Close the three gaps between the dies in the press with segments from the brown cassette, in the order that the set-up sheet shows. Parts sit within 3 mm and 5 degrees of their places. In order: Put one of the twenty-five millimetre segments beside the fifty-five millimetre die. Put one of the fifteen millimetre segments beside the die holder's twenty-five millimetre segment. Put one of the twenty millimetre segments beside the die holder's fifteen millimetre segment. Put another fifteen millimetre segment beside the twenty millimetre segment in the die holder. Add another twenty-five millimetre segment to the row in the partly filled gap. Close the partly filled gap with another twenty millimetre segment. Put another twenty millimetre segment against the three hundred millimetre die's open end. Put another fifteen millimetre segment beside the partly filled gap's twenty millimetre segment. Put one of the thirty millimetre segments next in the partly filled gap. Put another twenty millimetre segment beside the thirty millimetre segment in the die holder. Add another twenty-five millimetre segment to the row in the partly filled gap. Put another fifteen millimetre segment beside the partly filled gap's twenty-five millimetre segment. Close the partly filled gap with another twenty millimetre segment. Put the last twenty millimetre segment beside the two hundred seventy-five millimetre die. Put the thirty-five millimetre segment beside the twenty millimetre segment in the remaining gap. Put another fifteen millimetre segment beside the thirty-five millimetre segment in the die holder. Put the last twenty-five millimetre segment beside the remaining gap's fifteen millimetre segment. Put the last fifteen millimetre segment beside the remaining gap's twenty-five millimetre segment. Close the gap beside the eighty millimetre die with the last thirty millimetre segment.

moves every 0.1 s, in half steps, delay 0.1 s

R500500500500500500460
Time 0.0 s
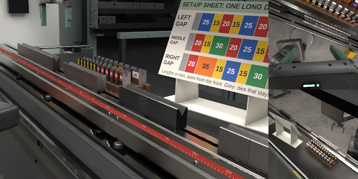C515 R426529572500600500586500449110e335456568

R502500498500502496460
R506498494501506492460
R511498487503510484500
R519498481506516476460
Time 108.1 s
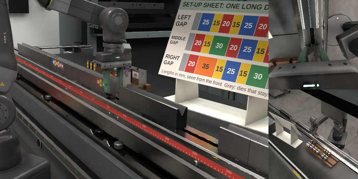C515 R483577523500600500417500444036e402478502

R496508502
R498506500
R498506500500500500519
hold
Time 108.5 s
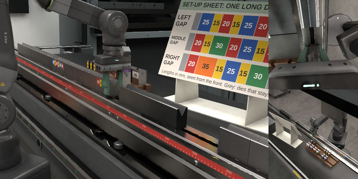C515 R483579523500600500417500444036e403478502

hold
hold
hold
hold
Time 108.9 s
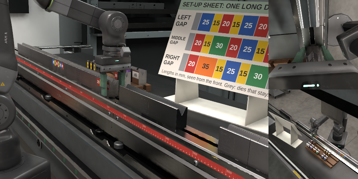C515 R483580523500600500417500444055e403478502

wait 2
R500480500
R500460500
R498442500
R498436502
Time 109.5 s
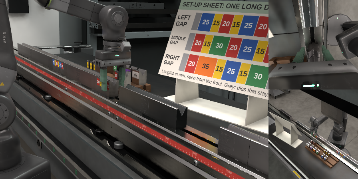C515 R483574523500600500417500444055e401478501

R497442516
R494456532
R490474557
R485488577
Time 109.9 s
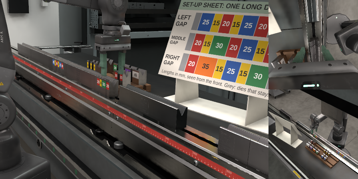C515 R482563528500600500417500444055e398478500

R485496595
R483498605
R482500612502500500500
R482500612
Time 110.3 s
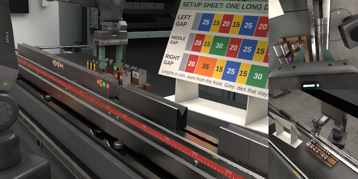C515 R478562552500600499417500444055e402478506

R482500610
R482500610
R482500612
R482500612
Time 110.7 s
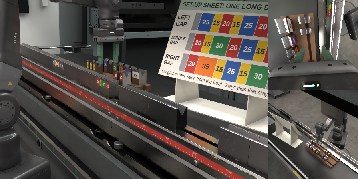C515 R475562576500600500417500444055e408480516

R482500610
R482500610
R482500610
R481500608
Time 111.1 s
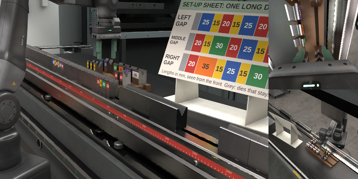C515 R471562600500600500417500444055e412485531

R485500595
R486500581
R490498561
R491498543
